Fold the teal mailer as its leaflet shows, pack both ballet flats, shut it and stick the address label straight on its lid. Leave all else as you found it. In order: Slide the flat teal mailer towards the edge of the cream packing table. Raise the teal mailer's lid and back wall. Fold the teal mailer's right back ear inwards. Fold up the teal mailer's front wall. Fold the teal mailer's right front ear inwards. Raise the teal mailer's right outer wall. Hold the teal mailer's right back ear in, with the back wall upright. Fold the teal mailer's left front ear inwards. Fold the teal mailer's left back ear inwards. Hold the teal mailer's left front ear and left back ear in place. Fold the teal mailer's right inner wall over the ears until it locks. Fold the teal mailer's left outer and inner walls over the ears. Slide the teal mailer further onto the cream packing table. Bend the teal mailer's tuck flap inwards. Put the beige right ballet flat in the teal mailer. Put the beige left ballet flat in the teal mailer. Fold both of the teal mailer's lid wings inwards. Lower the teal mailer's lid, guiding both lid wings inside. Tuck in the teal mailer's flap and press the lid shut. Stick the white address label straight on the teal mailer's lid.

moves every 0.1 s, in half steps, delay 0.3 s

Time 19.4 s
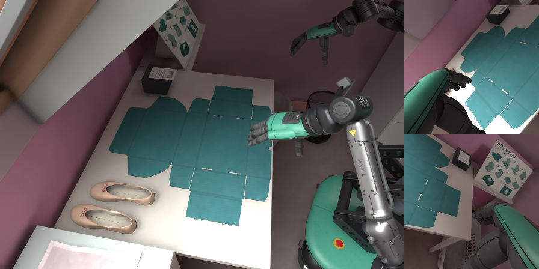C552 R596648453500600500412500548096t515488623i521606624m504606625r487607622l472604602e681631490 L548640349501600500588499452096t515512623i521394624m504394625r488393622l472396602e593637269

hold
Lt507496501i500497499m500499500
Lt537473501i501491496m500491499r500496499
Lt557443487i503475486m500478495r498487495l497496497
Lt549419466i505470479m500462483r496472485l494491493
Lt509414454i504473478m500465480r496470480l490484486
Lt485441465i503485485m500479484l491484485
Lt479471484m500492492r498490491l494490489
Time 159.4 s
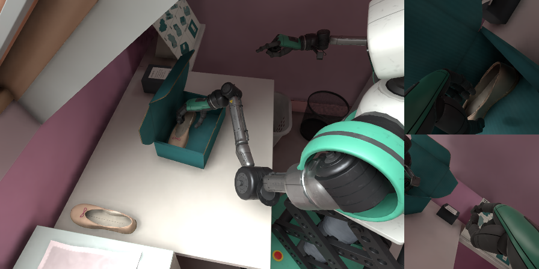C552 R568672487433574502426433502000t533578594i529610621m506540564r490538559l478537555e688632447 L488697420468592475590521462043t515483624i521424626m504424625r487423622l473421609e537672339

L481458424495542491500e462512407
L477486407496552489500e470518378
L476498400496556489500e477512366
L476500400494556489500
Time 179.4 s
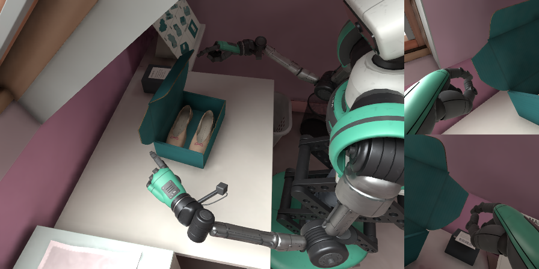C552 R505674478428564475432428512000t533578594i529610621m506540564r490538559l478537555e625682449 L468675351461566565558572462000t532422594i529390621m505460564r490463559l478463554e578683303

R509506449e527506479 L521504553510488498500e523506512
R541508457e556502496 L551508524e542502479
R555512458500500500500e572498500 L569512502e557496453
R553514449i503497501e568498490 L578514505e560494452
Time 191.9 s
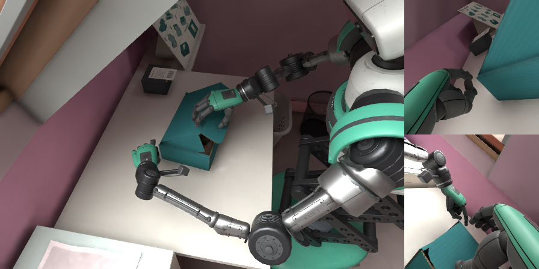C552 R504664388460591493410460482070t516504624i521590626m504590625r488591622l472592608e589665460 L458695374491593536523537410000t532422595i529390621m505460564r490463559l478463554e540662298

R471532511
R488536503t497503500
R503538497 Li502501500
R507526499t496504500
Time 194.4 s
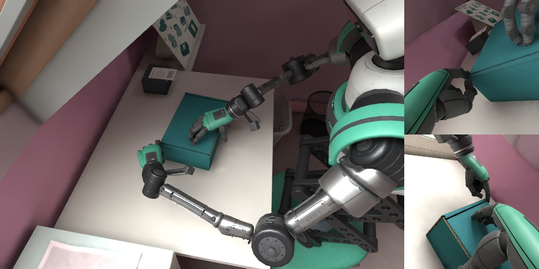C552 R505689390481598497404481481096t515487623i521600625m504607625r488607622l472604602e591668459 L461697376490593536524537410000t532422595i529390622m505460564r490463559l478463554e542663297

Li500501500
Ri500496501 L500500500i500500499
Li500502500
R504498502t500504501i500493501m500495500r500497500l500498501 L497496497i500502500
R508476508501500498500t500509502i500492500m500490500r500491500l500494503 L482488486
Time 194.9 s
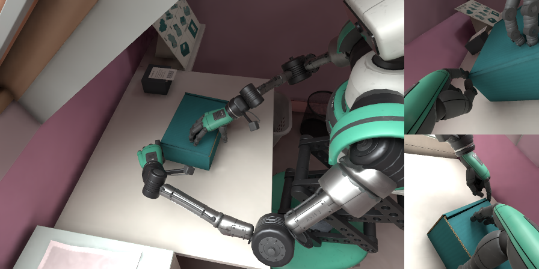C552 R505689390482598496404482481096t515487623i521597626m504606625r488607622l472604602e591668459 L461697376490593536523537410000t532422595i529389621m505460564r490463559l478463554e542663297

R510452522501502503500t500512501i500492499m500488500r500489500l500492504 L474472474502502501500
R508440556500504511500t500513500i500494498m500488500r500489500 L497442471506512501500
R506444587497506518500t500511500i500492499m500488500r500489500l501492504 L532424477506520501500i500499500
R506454607496506524500t500511500i500489500m500488500r500489500l501489503e567474577 L565432495497522501500
R504462617496508524500t500513500i500488500m500488500r500489500l500485502e580468578 L586454513490520498500
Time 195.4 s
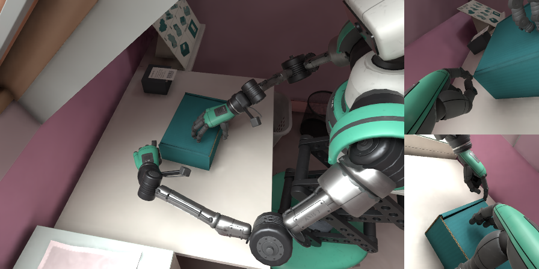C552 R506684392482598497404481481082t515496625i521589626m504597625r488598622l472599605e591667461 L458694373490593537523538410000t532422595i529391621m505460564r490463559l478463554e540661297

R501466618496508524500t500511500i500488500m500488500r500489500l500486501e585464570 L576472515490516498500
R499466617496508524500t500510500i500495500m500488500r500488500l500488500e586458559 L554482512494512498500
R496472616496510524500t500509500i500495500m500493500r500488500l500490500e581456550 L528492506
R489478615497512523500t500509500m500495500r500494499l500496500
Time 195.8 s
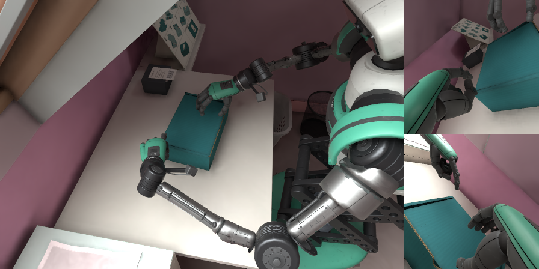C552 R507673414466594496407466487053t515511625i521577625m504581625r488584622l473585609e605661476 L470681371496593537509537408000t532422595i529390621m505460564r490463559l478463554e542659290

R477494610497514516500t500501500m500499500r500495499l500497500 L502500501500502500500
R464506604496516509500t501505498i500495499m500496499
R458516602495516507500t500501500i500499500m500499500
R457516599498516506500t500506499i500498500m500499500
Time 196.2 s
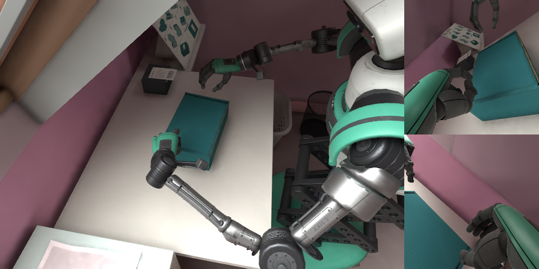C552 R505667440449586497414449494031t515523625i521569625m504570625r488570622l472571609e622652487 L477679372498594534505534406000t532422595i529390621m505460564r490463559l478463554e543659287

R458516597498518506500t500500501i500502501
R460514594498518506500t500502500i500499500m500499500
R465514576498514506500t500498500i500501500m500500501
R474510554498510504500t500499500m500500501
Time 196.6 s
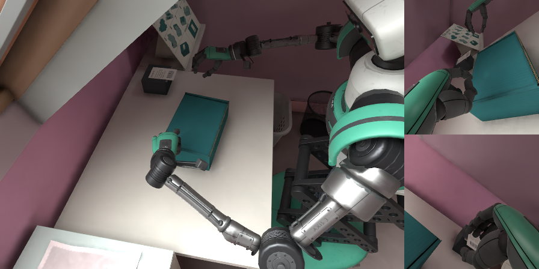C552 R496669463444583500417444505025t515527624i521566625m504568625r488568621l472570609e624651488 L477679372498594534504534406000t532422595i529390621m505460564r490463559l478463554e543659288

R488504528m500501500 L500500500
Rm500500499
hold
hold
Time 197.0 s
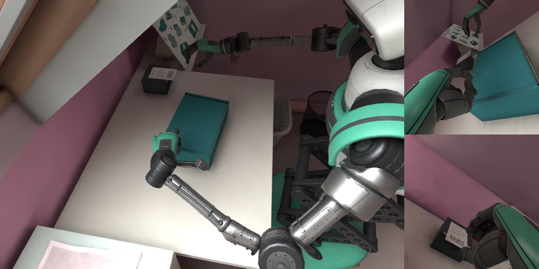C552 R489672480441581504420441515025t515527624i521567625m504567626r488568621l472570609e620652487 L477679372498594534504534406000t532422595i529390621m505460564r490463559l478463554e543659288

hold
R498502499501500503500
R496514500503500514500
R490532502505500528500
R485548504508500543500
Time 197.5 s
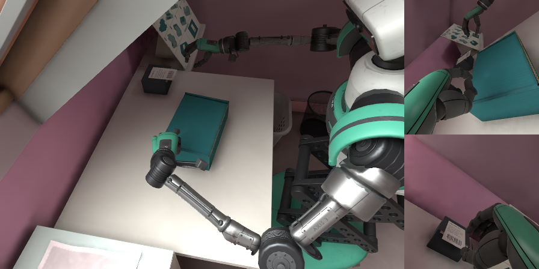C552 R488672481441581505420441515026t515526624i521567625m504567625r488568621l472570609e620652487 L477679372498594534504534406000t532422595i529390621m505460564r490463559l478463554e543659288

R483558508508498551500
R477568512509500550500
R465568511510500543500
R454552506506500527500
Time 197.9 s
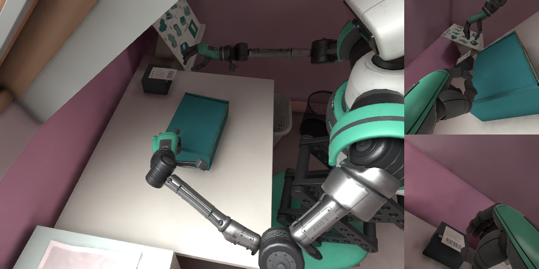C552 R486677481427567507434426512026t515526624i521567625m504567625r488568621l472570609e621665476 L477679372498594534504534406000t532422595i529390621m505460564r490463559l478463554e543659288

R447530506
R453512508
R460504507
R465498506
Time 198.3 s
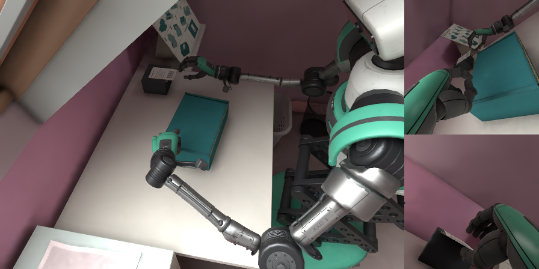C552 R478690484410543509458410507026t515526624i521567625m504567625r488568621l472570609e609679453 L477679372498594534504534406000t532422595i529390621m505460564r490463559l478463554e543659288

R469498506
R482498505
R495498502
R500498500
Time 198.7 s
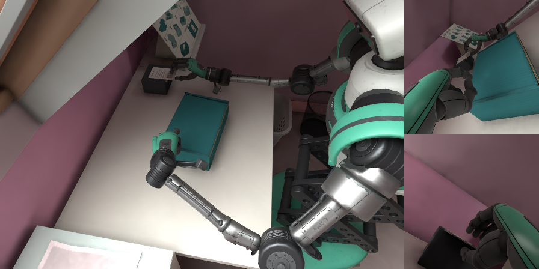C552 R468692485410542509458409507026t515526624i521567625m504567625r488568621l472570609e597674452 L477679372498594534504534406000t532422595i529390621m505460564r490463559l478463554e543659288

hold
Rt500502500i500497500m500498500r500498500l500497500
Rt500504500i500495500m500496500r500496500l500495500
Rt500504500i500495500m500496500l500495500
Rt500504500i500495500m500496500r500496500l500495500
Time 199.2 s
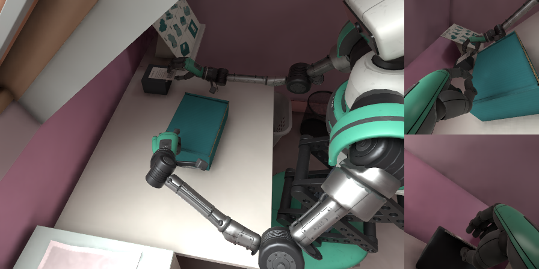C552 R466692486410542510458409507026t515526624i521567625m504567625r488568621l472570609e594673453 L477679372498594534504534406000t532422595i529390621m505460564r490463559l478463554e543659288

Rt500503500i500495500m500496500r500496500l500495500
Rt500503500i500495500m500496500r500496500l500495500
Rt500504500i500495500m500495500r500496500l500494500
Rt500504500i500494500m500495500r500496500l500494500
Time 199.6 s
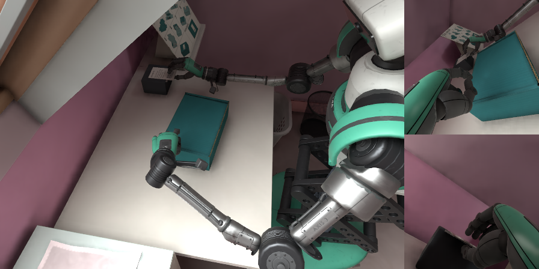C552 R466692486410542510458409507017t515531624i521561625m504563625r488563621l472564609e594673453 L477679372498594534504534406000t532422595i529390621m505460564r490463559l478463554e543659288

Rt500504500i500494500m500495500r500496500l500494500
Rt500504500m500495500r500496500
Rt500504500m500495500r500496500
Rt500501500i500498499m500498500r500495500l501499500
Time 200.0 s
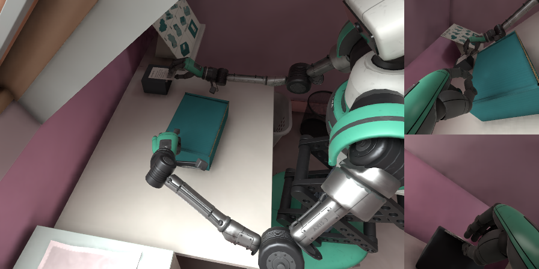C552 R466692486410542510458409507006t515535624i521555626m504557625r488558621l472557609e594673453 L477679372498594534504534406000t532422595i529390621m505460564r490463559l478463554e543659288

Rt500506498i500494498m500500499r500492500l501496500
Rt501514494i499490496m500498498
Rt502519492i499488495m500496497r500498499
Rr501496498
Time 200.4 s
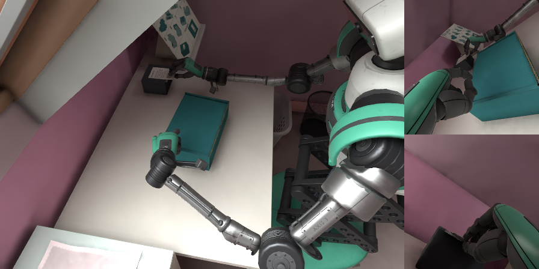C552 R466692486410542510458409507000t515537625i521552626m504552626r488553621l472553609e595673453 L477679372498594534504534406000t532422595i529390621m505460564r490463559l478463554e543659288

hold
Rm501497499r501496498
hold
hold
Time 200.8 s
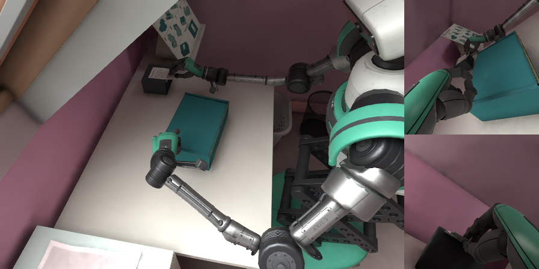C552 R466691486410542510458409507000t515539624i522550625m504551624r487550622l473549609e594673453 L477679372498594534504534406000t532422595i529390621m505460564r490463559l478463554e543659288

R500494500
R500486500
R503480499
R503476499
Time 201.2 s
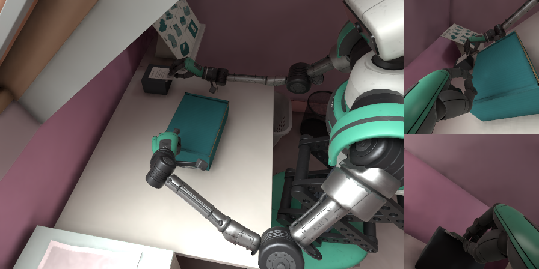C552 R466691486410542510458409507000t516539624i522550625m505551624r488550622l473549609e594673453 L477679372498594534504534406000t532422595i529390621m505460564r490463559l478463554e543659288

R503474499
R503470499i498488495m500496498r500499500
R505466498
R507462499
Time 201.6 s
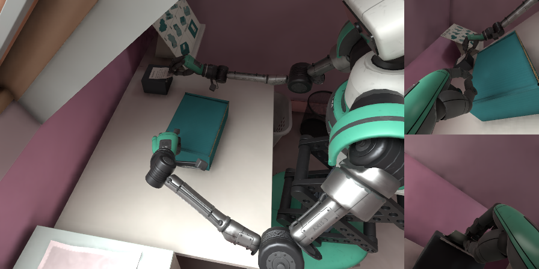C552 R466687486410542510458409507000t516540623i522550625m505552624r488548620l473549609e596673454 L477679372498594534504534406000t532422595i529390621m505460564r490463559l478463554e543659288

R509454500
R512450498
R512452497
R511456496
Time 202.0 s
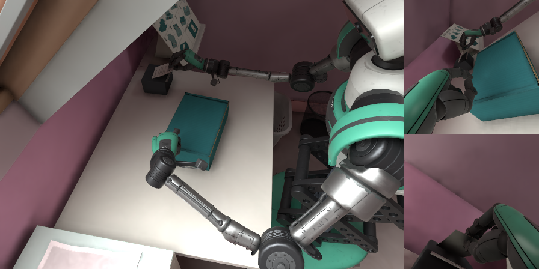C552 R467680486410542510458409507000t516540623i522550625m504552625r488547621l473549609e599674456 L477679372498594534504534406000t532422595i529390621m505460564r490463559l478463554e543659288

R506472496
hold
hold
hold
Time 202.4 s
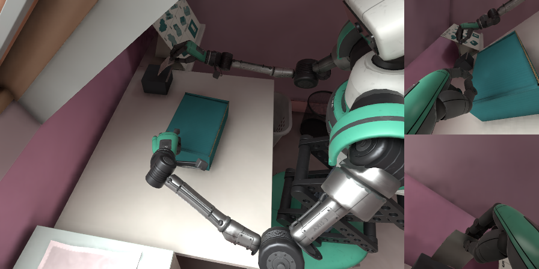C552 R469670485410542510458409507000t516540623i522550625m504552625r488547621l473549609e603673460 L477679372498594534504535406000t532422595i529390621m505460564r490463559l478463554e543659288

hold
Rt502516494
Re503494512
hold
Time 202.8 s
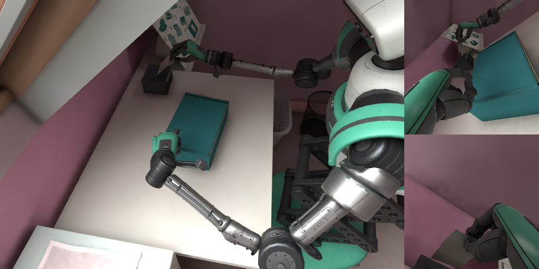C552 R469669485410542510458409507000t516540623i522550625m504552625r488547621l473549609e604673460 L477679372498594534504534406000t532422595i529390621m505460564r490463559l478463554e543659288

R501500503e504490517
Re505488519
Re505490519
Re504490517
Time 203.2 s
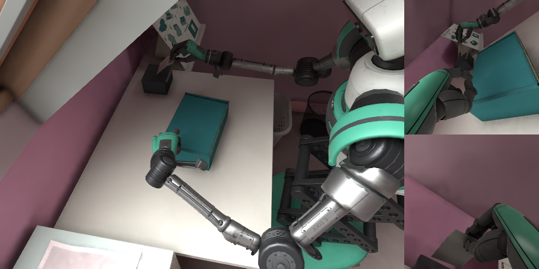C552 R469670485410542510458409507000t516540623i522550625m504552625r488547621l473549609e604672462 L477679372498594534504534406000t532422595i529390621m505460564r490463559l478463554e543659288

Re504488517
Rt503515494m500494497e503486519
R502500501e504486521
Re503484523
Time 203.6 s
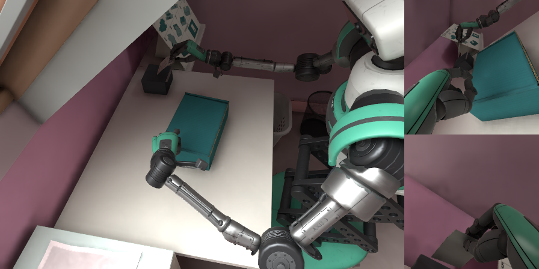C552 R469669485410542510458409507000t516540623i522550625m504552625r488547621l473549609e605670466 L477679372498594534504534406000t532422595i529390621m505460564r490463559l478463554e543659288

Re502480525
Re501476527
Re500470530
Re498464534
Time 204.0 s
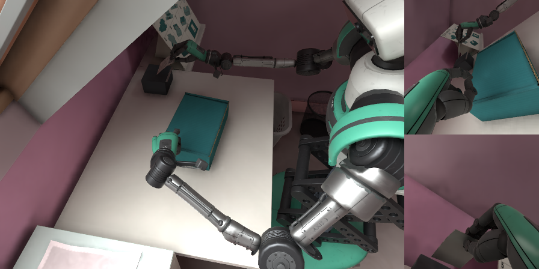C552 R469669485410542510458409507000t516540623i522550625m504552624r488547621l473549609e606667470 L477679372498594534504534406000t532422595i529390621m505460564r490463559l478463554e543659288

R500500500e496460535
R502502501e494458534
R501502503499500497500e496468524
Re498486510
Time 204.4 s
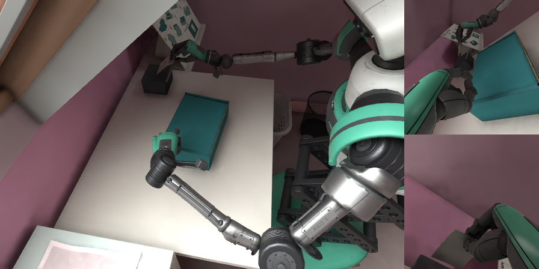C552 R469669485410542510459409507000t516540623i522550625m504552624r488547621l473549609e606661477 L477679372498594534504534406000t532422595i529390621m505460564r490463559l478463554e543659288

hold
hold
R502498494
R509496474500502500500
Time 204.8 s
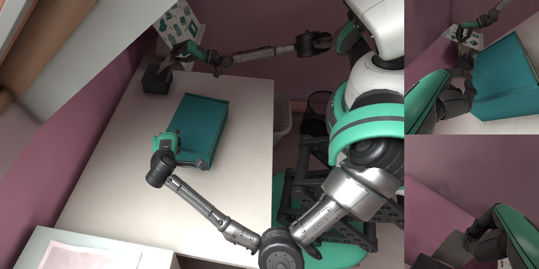C552 R469669485410543510458410507000t516540623i522550625m504552624r488547621l473549609e605654482 L477679372498594534504534406000t532422595i529390621m505460564r490463559l478463554e543659288

R519494451
R526492430498504499500e526524490
R530492421498504499500
R530492419
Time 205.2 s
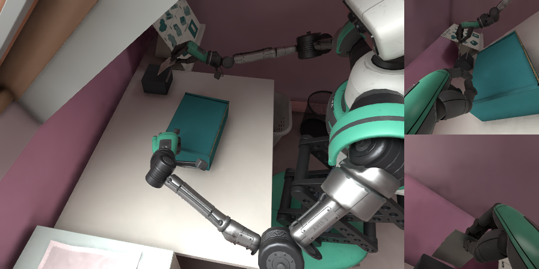C552 R471669481410543510458410508000t516540623i522550625m504552624r488547621l473549609e606656481 L477679373498594534504534406000t532422595i529390621m505460564r490463559l478463554e543659288

R530492419501504498500
R531492418499504497500
R529492417499504497500
R529490419
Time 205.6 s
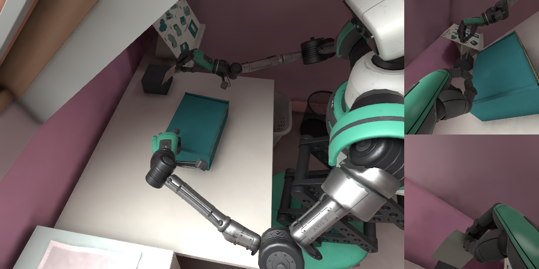C552 R477667465411543512458410509000t516540623i522550625m504552624r488547621l473549609e611660479 L477679372498594534504534406000t532422595i529390621m505460564r490463559l478463554e543659288

R531492418498502499500
R530494419498504499500
R529496419
R529498417500504500500
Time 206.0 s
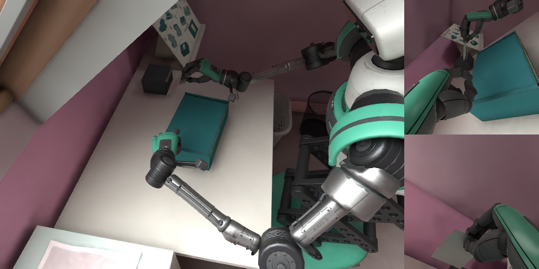C552 R484666447412545514456411511000t516540623i522550625m504552624r488547621l473549609e613664476 L477679372498594534504534406000t532422595i529390621m505460564r490463559l478463554e543659288

R531498418499504497500
R530502419499504497500t503515494i497487494m501494496
R528504421
R526504429500502500500e491520461
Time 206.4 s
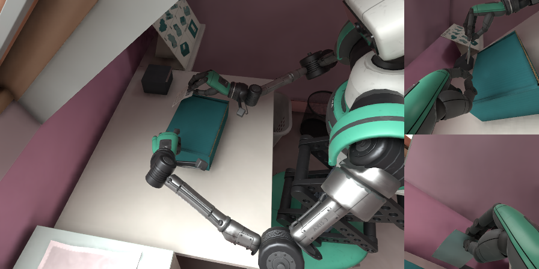C552 R490665429413546517456411513000t516540623i522550625m504552624r488547621l473549609e612670469 L477679372498594534504534406000t532422595i529390621m505460564r490463559l478463554e543659288

R522500444498502499500i501489496m500495498
R511500470
hold
R500500500i500488495
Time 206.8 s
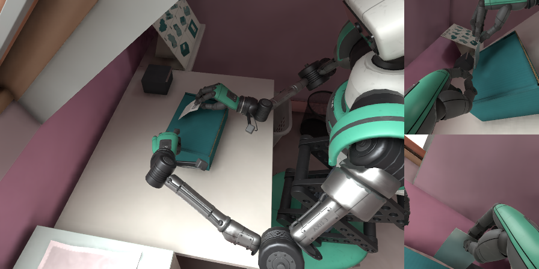C552 R496666412414547519456412515000t515540623i518550625m505551623r488547621l473549609e611676460 L477679372498594534504534406000t532422595i529390621m505460564r490463559l478463554e543659288

R500500500
R500502500
R503516503500494500500
R508532508500488500500 L500500504498500499500
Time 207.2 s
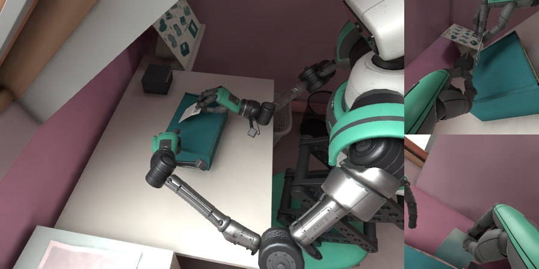C552 R497666410414547518455412515000t516540623i520550626m505551624r488547621l473549609e610677457 L477679372498594534504534406000t532422595i529390621m505460564r490463559l478463554e543659288

R510538507 L503502523496500498500
R513538501 L505506548494500499500
R515538496 L507510575491498500500
R516538494 L508516593489498500500
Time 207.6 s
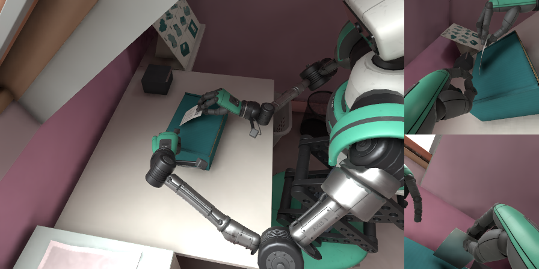C552 R498671411413547514455412513000t516540623i521550626m505551624r488547621l473549609e612676460 L477679373499594534504534406000t532422595i529390621m505460564r490463559l478463554e543659288

R515536496 L509522591489500500500
R512534497 L511530576493500501500
R508520497 L507536549
R503506499 L506538522
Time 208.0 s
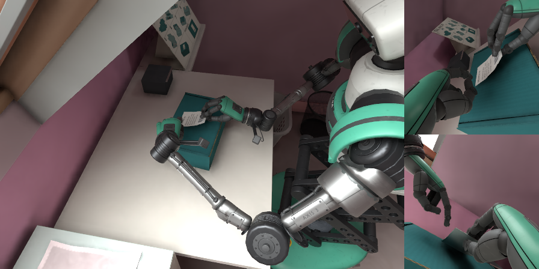C552 R501679410413547514455412513000t516540623i521550626m505551624r488547621l473549609e616677460 L479682390499596527504527404000t532422595i529390621m505460564r490463559l478463554e538660297

L503534508500500500500
L501528503
Rt501515494 L502516501
Li499502501
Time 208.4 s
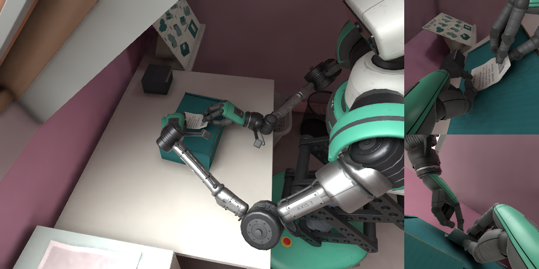C552 R503683410413547514455412513000t516540623i521550626m505551624r488547621l473549609e617677459 L480690399499597524505524403000t532422595i529390621m505460564r490463559l478463554e537662306

hold
L500508500496500500500
Li500504502
L505508498
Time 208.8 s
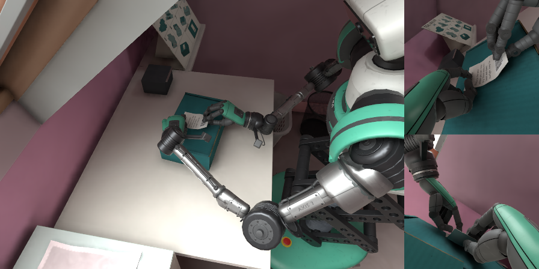C552 R503683409413547514455412513000t516540623i521550626m505551624r488547621l473549609e617677459 L480692399499597526505526404000t532422595i529387620m505460564r490463559l478463554e538663306

L510506498i500505502
L514506497i500506503
R499500502 L517506496i501507503
L523506492e506498481
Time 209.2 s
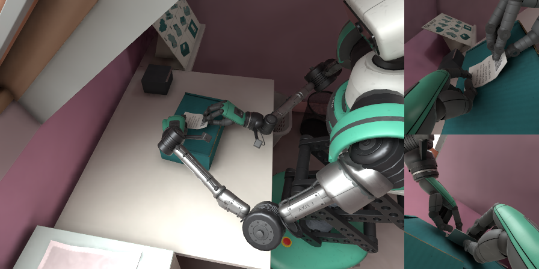C552 R503683409413547514455412513000t516540623i521550626m505551624r488547621l473549609e617677459 L481692399499597526505526404000t532422595i528387620m505460564r490463559l478463554e538663306

R497498501 L528506490i502506502
L533508488i502507502
L533508488i502507503
L521508492i502509503
